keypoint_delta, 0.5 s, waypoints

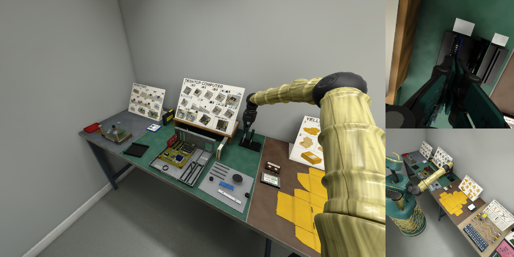R 388 602 840, 2 100 -1, 87 -2 -49, 1. Base. Head -10 35. Camera 728, 0 58 82, 100 0 0

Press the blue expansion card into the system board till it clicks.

R502429451500499503493500507 B500500500 E501500
